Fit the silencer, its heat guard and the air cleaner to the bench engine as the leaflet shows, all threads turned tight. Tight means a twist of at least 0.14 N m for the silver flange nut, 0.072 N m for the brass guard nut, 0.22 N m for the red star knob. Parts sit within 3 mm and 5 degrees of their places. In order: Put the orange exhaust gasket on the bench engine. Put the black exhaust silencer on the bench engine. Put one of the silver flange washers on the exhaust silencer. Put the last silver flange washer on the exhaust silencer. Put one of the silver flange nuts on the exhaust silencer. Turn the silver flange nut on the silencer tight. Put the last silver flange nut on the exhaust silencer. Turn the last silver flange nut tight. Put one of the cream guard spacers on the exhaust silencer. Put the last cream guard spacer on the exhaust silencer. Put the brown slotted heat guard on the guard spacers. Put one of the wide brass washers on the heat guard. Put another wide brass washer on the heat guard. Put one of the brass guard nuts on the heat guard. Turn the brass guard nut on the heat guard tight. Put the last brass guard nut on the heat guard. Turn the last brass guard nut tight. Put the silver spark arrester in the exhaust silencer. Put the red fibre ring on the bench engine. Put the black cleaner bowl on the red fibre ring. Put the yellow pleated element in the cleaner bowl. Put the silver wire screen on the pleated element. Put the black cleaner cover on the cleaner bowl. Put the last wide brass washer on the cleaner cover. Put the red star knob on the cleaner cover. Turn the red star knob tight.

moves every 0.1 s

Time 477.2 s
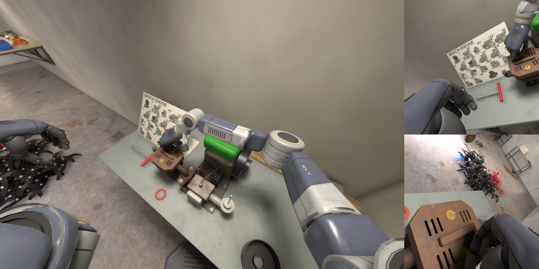C547 R466636348500599514400500499000t518535606i519557607m507543574r490540566l479539559e562584308 L400580303501600500475500403035t515478624i521428626m504428625r487427621l472426610e383593239 E505547

R501500499500505500500t501506496i502492496r500500497e500494502
R502500499500526500500i501494497m500500497l501500497e507488503
R502499498500535500500t500507497i501493497m500500497r500500497l501501498e504502499
R502499498500537500500m500500497r500500497l501501498e495520495
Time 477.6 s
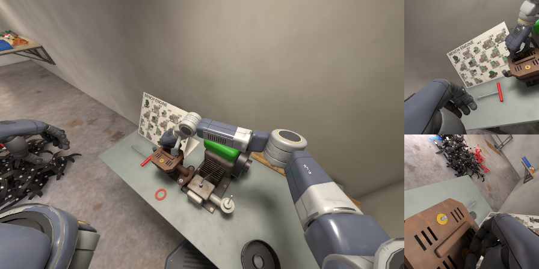C547 R467636348505599513407500536000t517536605i519557608m507543570r490540562l479540556e563582309 L400580303501600500475500403035t515478624i521428626m504428625r487427621l472426610e383593239 E505547

R501500498500539500500m500500497l500500498e485531491
R501500499500546500500t501506497m500500497r500500497l500500498e474530490
R502500499501551500500t501505498i501494497
R501500499501546500500t500502499i500498499m500500501r500501500l500501500
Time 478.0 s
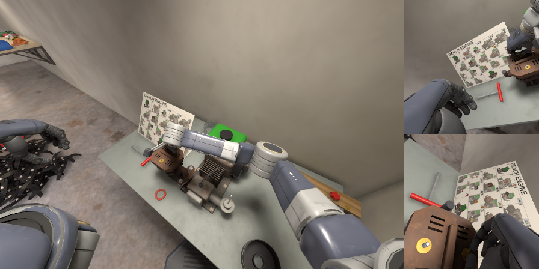C547 R467636348511599507443500582000t517536606i519557608m507543567r491540559l479540554e553593305 L400580303501600500475500403035t515478624i521428626m504428625r487427621l472426610e383593239 E505547

R501500499501536500500t500499500i500501500r500500502l500500501
R501500499501521499500t500498500i500502500
R501499499500508499500t501496501i500504500
R501499499500502500500
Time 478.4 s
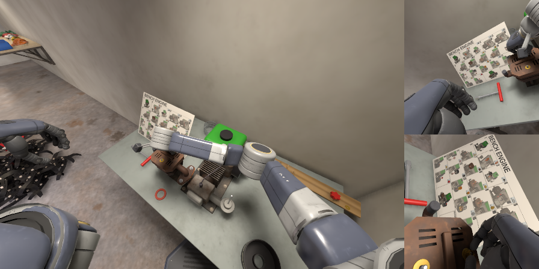C547 R467636348514599503475500597004t517533606i519559608m507543568r491540561l479540555e545592304 L400580303501600500475500403035t515478624i521428626m504428625r487427621l472426610e383593239 E505547

Rt500498500i499503500m500500501l501500501
R501500499500497500500m500500503r500500502l500500502
R501500499500479500500m500500504r500501503l500499503
R501500499500458500500i500501500m500499503r499501503e534503502
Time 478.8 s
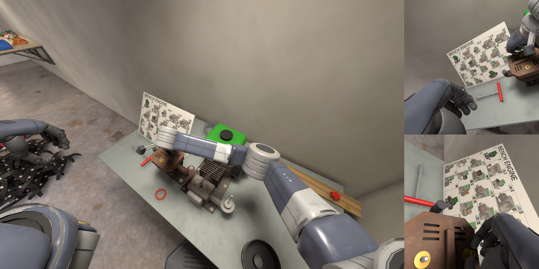C547 R467636348513599506455501589006t517532606i518562608m507543571r491540563l479539557e548593305 L400580303501600500475500403035t515478624i521428626m504428625r487427621l472426610e384593239 E505547

R501499499500451500500t501500501m500500502r500500502l500499502e537496503
R501499499500454500500m500500502r500500502l500500502e529493503
R501499499500456501500t501505500i501495500r500500502e520491503
R500499499500458501500t500505500
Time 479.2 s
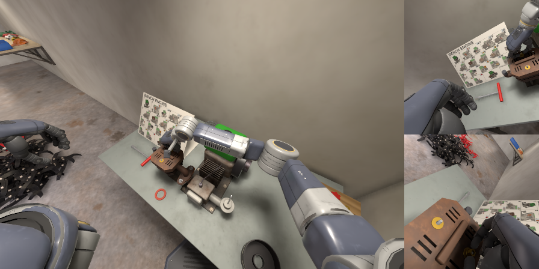C547 R467636348506599513408501539003t518534606i518560608m507543574r490540566l478539559e560591306 L400580303501600500475500403035t515478624i521428626m504428625r487427621l472426610e383594239 E505547

R500498499500461501500
R500498499500467501500t500498500i499500500
R501499499501475501500t500501498i500498498r500500499e492498502
R501499499501494500500t501504497i501495497m500500497r500500497l501500497
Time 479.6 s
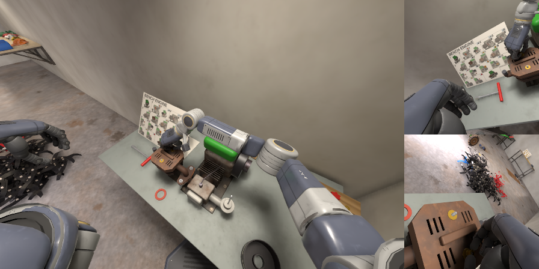C547 R466636348500599514400500498001t518535606i518558607m507543574r490540566l478539559e560590306 L400580303501600500475500403035t515478624i521428626m504428625r487427621l472426610e383593239 E505547

R501499499500518500500t501507496i502492496
R502499499500534500500i501494497m500500497r500500497e505507497
R501500498500540500500t501506497i501493497m500500497r500500497l501501498e495521491
R501500499500542500500m500500497l501501498e483531486
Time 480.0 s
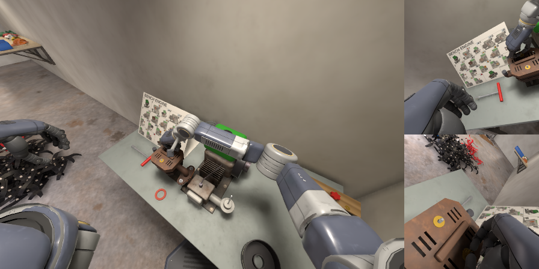C547 R467636348506599513408501539000t518536605i519557607m507543570r490540562l479539556e560594304 L400580303501600500475500403035t515478624i521428626m504428625r487427621l472426610e383593239 E505547

R501500499500546500500m500500497r500500497l500500498
R502500499500549500500m500500497l500500498
R501500499501545500500t500503499i500497499m500500499r500500499l500500499
R501500499501538500500t500499500i500501500m500500502r500500501l500500501
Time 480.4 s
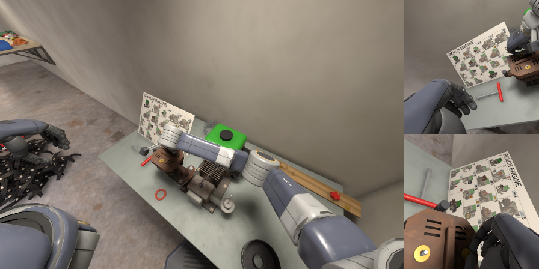C547 R467636348512599506454500589000t518535605i519556607m507543567r490540560l479540554e549599302 L400580303501600500475500403035t515478624i521428626m504428625r487427621l472426610e383593239 E505547

R501500499501511499500t500499500i500502500
R501500499500474499500t501497501i500504500
R502500499500454500500
R502500499500452500500t500498500e530499502
